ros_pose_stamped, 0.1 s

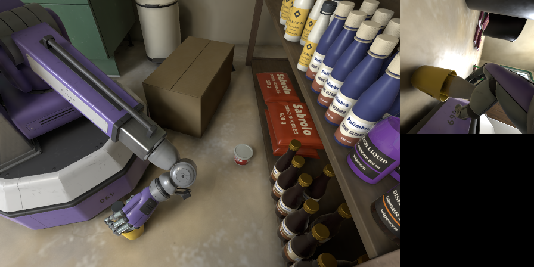R 14 -394 130, -45 70 -56, -84 -55 0, 62, tips 15 10 122, 21 86 123, 4 88 123, -13 85 119, -28 86 105. Camera 26 -725 749, 44 51 -74, 75 -66 0
pose: {position: {x: 0.0145, y: -0.3943, z: 0.1299}, orientation: {x: -0.776, y: 0.420, z: 0.413, w: 0.226}}
gripper: {position: 0.0620}
thumb: {thumb_x: 0.0151, thumb_y: 0.0100, thumb_z: 0.1219}
index: {index_x: 0.0213, index_y: 0.0860, index_z: 0.1229}
middle: {middle_x: 0.0042, middle_y: 0.0880, middle_z: 0.1227}
ring: {ring_x: -0.0127, ring_y: 0.0852, ring_z: 0.1192}
little: {little_x: -0.0277, little_y: 0.0863, little_z: 0.1052}

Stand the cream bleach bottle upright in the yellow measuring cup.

pose: {position: {x: 0.0241, y: -0.4106, z: 0.1334}, orientation: {x: -0.776, y: 0.420, z: 0.413, w: 0.226}}
gripper: {position: 0.0773}
thumb: {thumb_x: 0.0152, thumb_y: 0.0010, thumb_z: 0.1219}
index: {index_x: 0.0213, index_y: 0.0940, index_z: 0.1219}
middle: {middle_x: 0.0042, middle_y: 0.0970, middle_z: 0.1227}
ring: {ring_x: -0.0127, ring_y: 0.0952, ring_z: 0.1192}
little: {little_x: -0.0277, little_y: 0.0943, little_z: 0.1022}
